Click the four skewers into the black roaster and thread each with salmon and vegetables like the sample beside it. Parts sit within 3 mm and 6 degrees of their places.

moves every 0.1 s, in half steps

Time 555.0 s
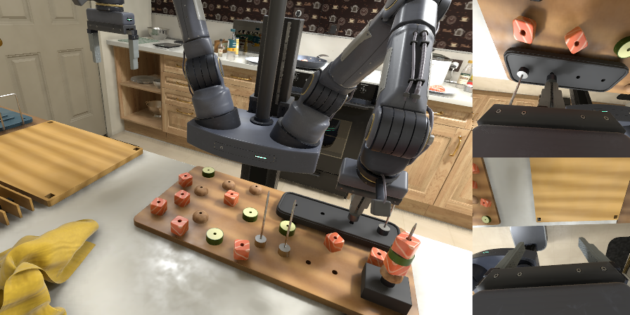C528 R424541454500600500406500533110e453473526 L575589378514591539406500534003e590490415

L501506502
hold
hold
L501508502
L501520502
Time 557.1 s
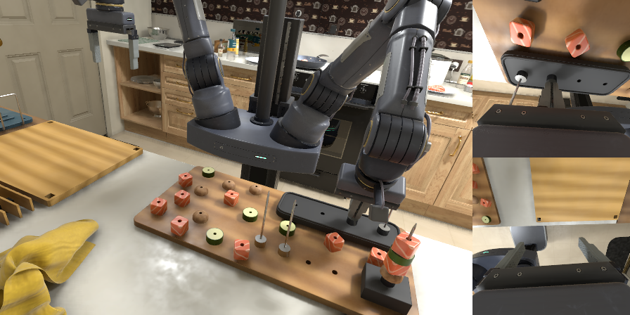C528 R424541454500600500406500533110e452473527 L575591378514591539406500534003e590491414

hold
hold
hold
hold
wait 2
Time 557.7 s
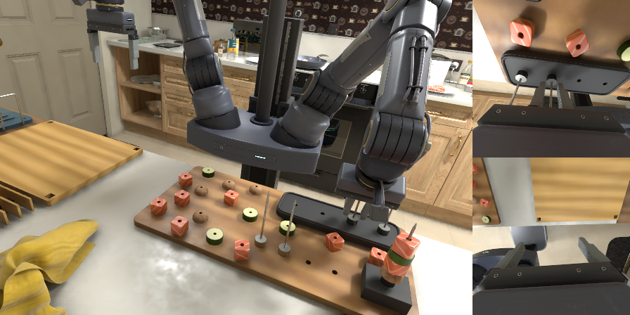C528 R424541454500600500406500533110e453473526 L575591378514591539406500534024e590491414

L495492491
L485484477
L465478460
L446474445
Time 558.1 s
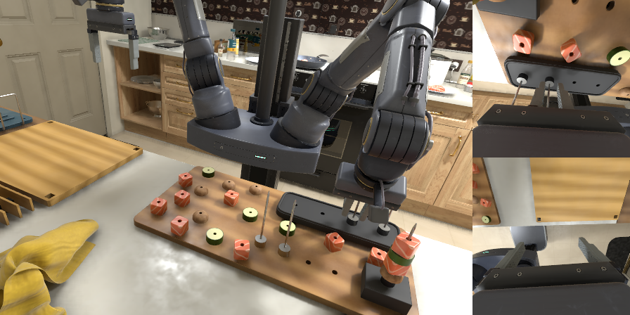C528 R424541454500600500406500533110e453473526 L571588373514591539406500534024e587493412

L433476439
L427480439
L423484440
L420486443
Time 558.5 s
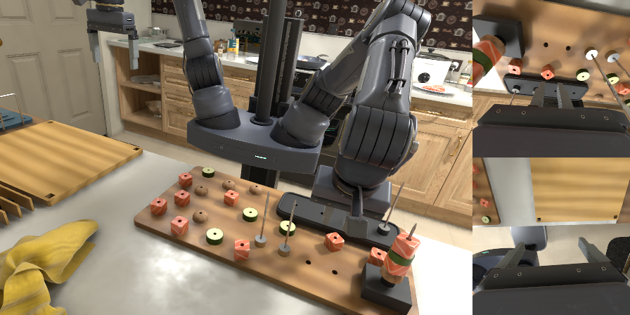C528 R424541454500600500406500533110e453473526 L555584359514591539406500534024e576502403

L421490447498500501500
L420492451
L431498471
L445506492
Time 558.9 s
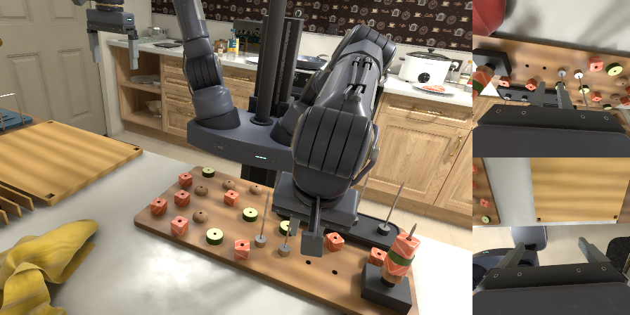C528 R424541454500600500406500533110e453473527 L538582349514591539406500534024e562515397

L471512521
L492518542
L506514542
L509508529
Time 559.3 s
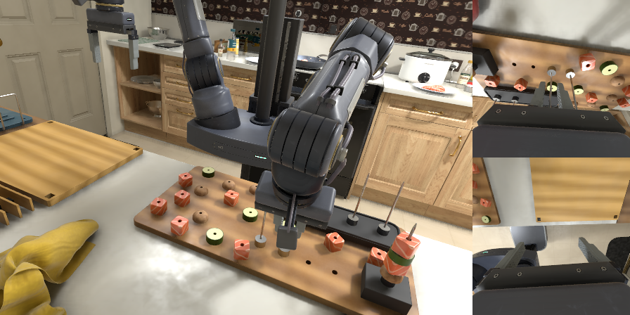C528 R424541454500600500406500533110e453473527 L535586355514591538406500534024e563510399

L507504515
hold
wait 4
L502500501
hold
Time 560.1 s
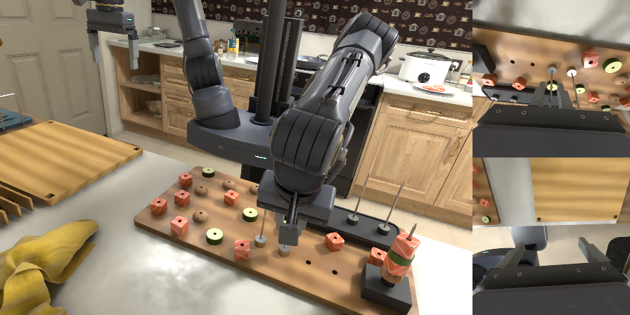C528 R424541454500600500406500533110e453473527 L535586357514591538406500534024e564509400

hold
hold
L501510502
L501522502
L502532501
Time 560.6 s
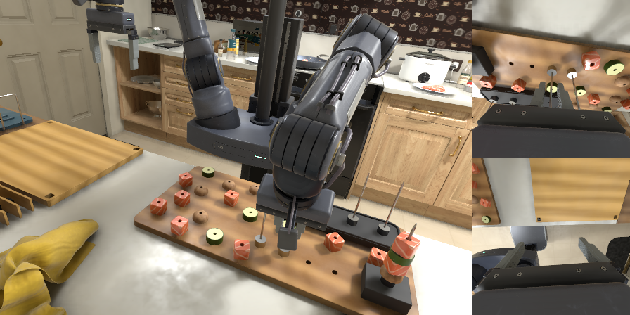C528 R424541454500600500406500533110e453473527 L535589357514591538406500534024e564510399

L502534501e503520489
L501528502
L501516502
L501506502
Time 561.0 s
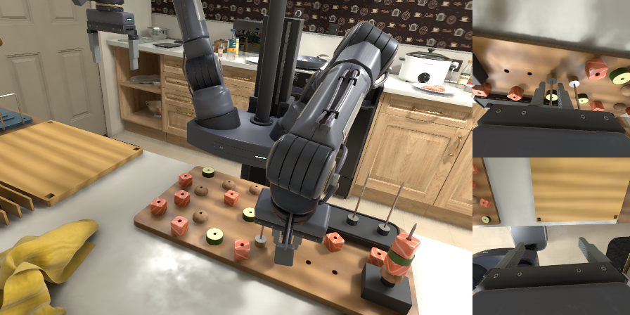C528 R424541454500600500406500533110e453473527 L535595357514591538406500534024e564513398

hold
hold
L502498501500500500476
hold
hold
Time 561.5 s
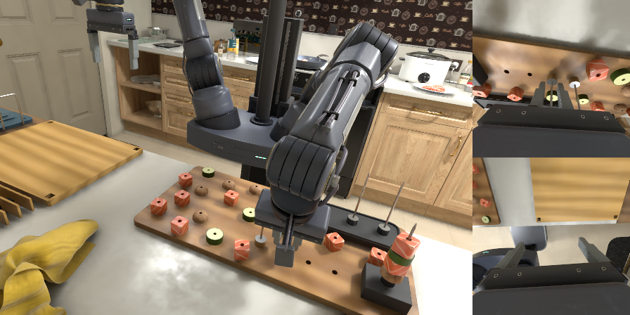C528 R424541454500600500406500533110e453473527 L535595357514591538406500534022e564513397

L501500502
hold
hold
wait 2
L501486502
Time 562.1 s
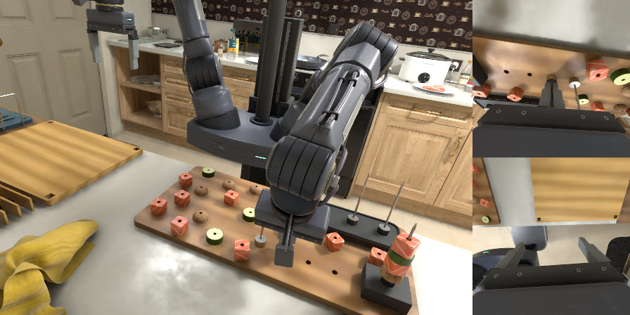C528 R424541454500600500406500533110e453473527 L535595357514591538406500534003e564513397

L501470502
L501456502
L504450505
L518456518
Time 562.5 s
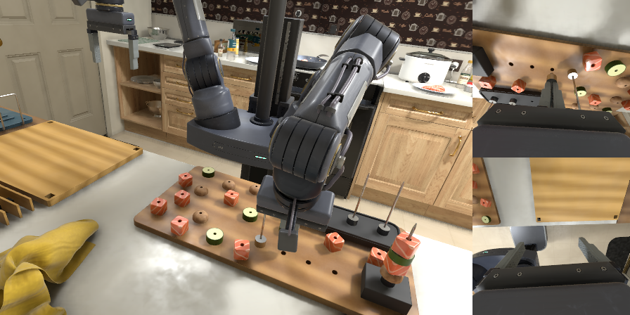C528 R424541454500600500406500533110e453473527 L536588357514591538406500534003e565509399

L536466535
L555480550
L567490561
L571496568
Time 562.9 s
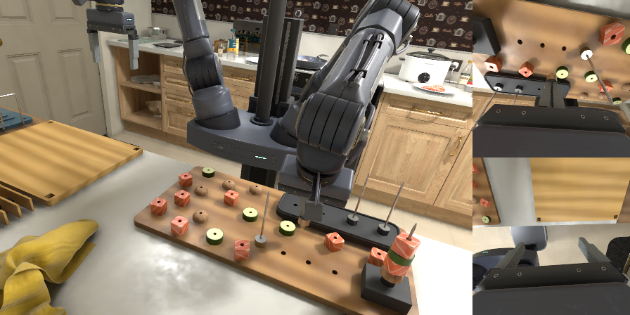C528 R424541454500600500406500533110e453473527 L546583367514591538406500534003e574498407

L567500569
L560506565
L545512557
L530512543
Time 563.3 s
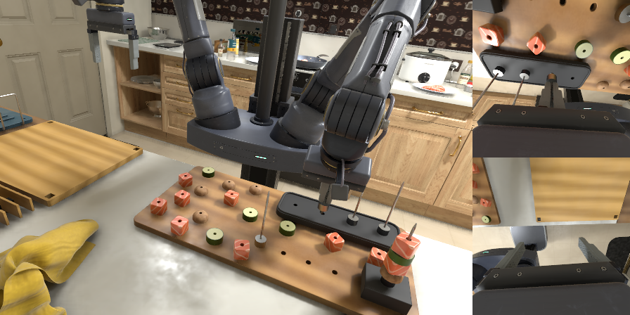C528 R424541454500600500406500533110e453473526 L559584381514591538406500534003e584489416

L515510529
L506504513
hold
hold
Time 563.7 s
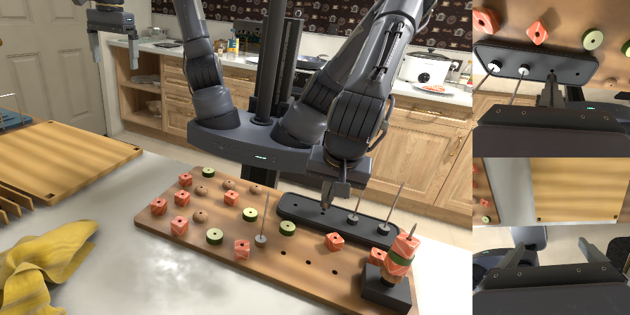C528 R424541454500600500406500533110e452473526 L561586384514591538406500534003e585488417

hold
L501506502
L501514502
L501516502
L501514502
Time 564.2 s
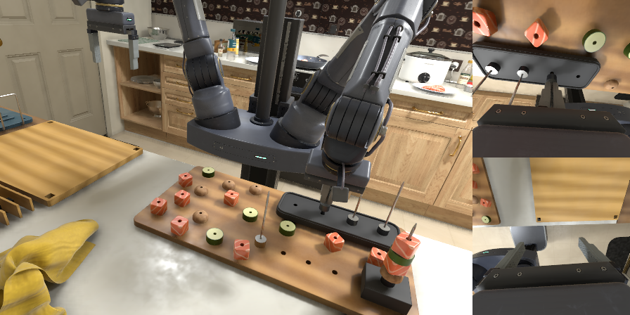C528 R424541454500600500406500533110e453473526 L560588384514591538406500534003e585489416

hold
hold
hold
L501510502
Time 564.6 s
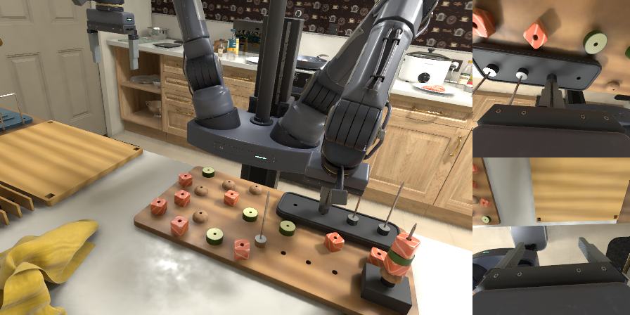C528 R424541454500600500406500533110e453473526 L560589384514591538406500534003e585489416

L501520502
L501522502
L501524502
L501526502
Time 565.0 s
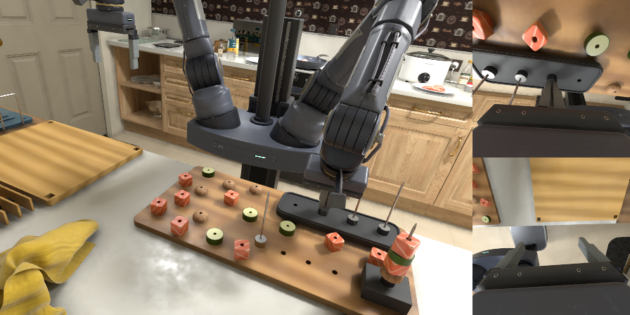C528 R424541454500600500406500533110e453473526 L560591384514591539406500534003e584490414

hold
hold
L501512502
L501504504
L501500504
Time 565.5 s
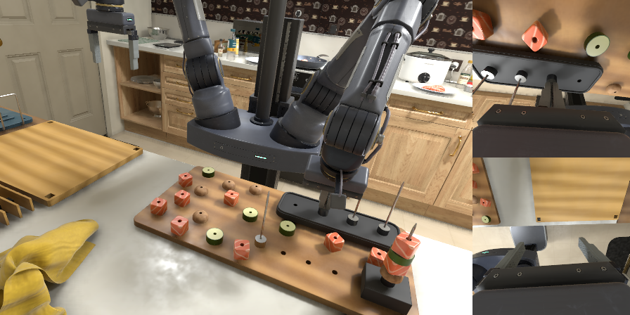C528 R424541454500600500406500533110e453473526 L560591384514591538406500534003e584490415

L501496502
hold
hold
L501498502
L501500502500500500521
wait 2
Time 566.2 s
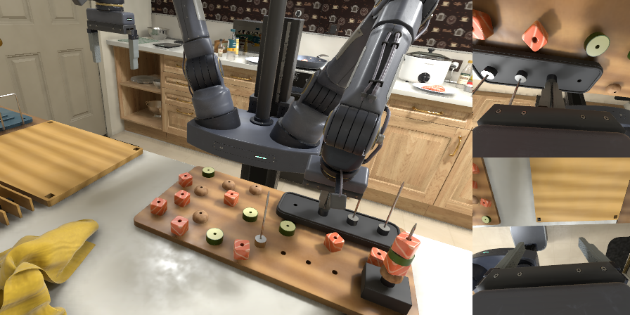C528 R424541454500600500406500533110e453473526 L560591384514591539406500534003e584490415

R501500502
hold
hold
hold
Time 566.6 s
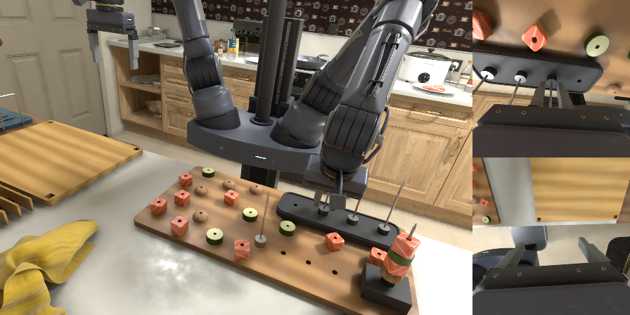C528 R424541454500600500406500533110e453473526 L560591384514591539406500534024e584490415

hold
L497494489
L489486472
L477480453
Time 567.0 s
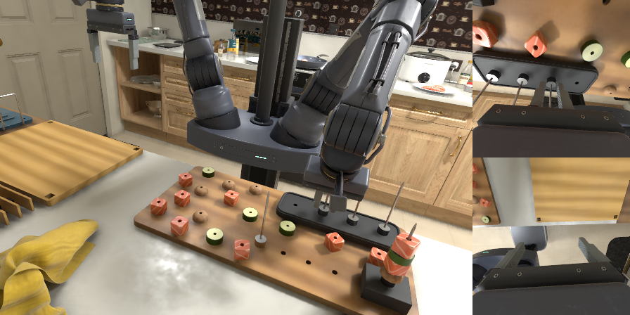C528 R424541454500600500406500533110e453473526 L559590380514591539406500534024e583491414

L467478439500502500500
L448476432e466538462
L430478434498502501500
L423482438498504501500
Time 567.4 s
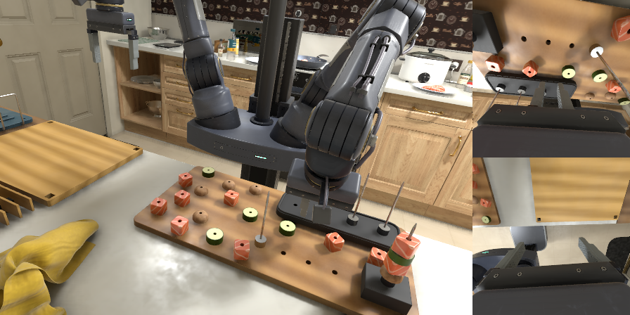C528 R424541454500600500406500533110e453473526 L546585365514591538406500535024e575498406

L419486441
L416488444500502500500
L418490452500504500500
L430494469
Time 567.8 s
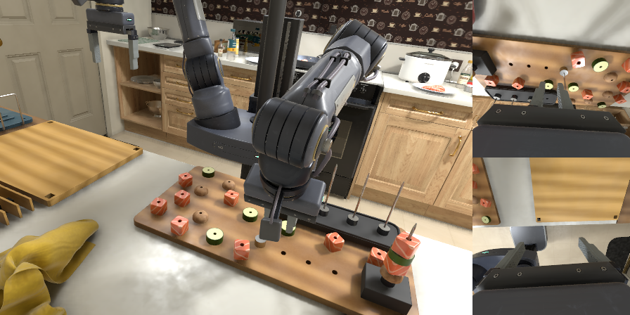C528 R424541454500600500406500533110e453473527 L528583353516591538407500538024e559513398

L445502492498502501500
L473510521498502501500
L497518545
L508514546
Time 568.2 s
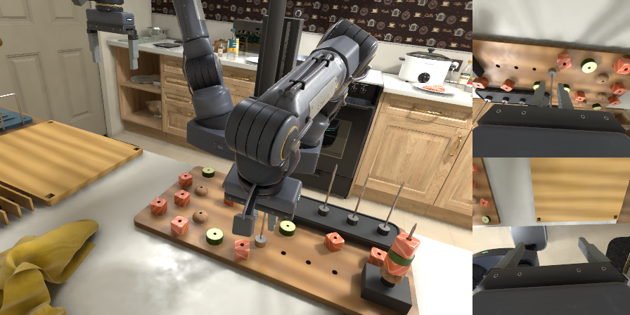C528 R424541454500600500406500533110e453473527 L523585359516591538408500539024e556513399

L510510533
L507504517
L504500505
hold
hold
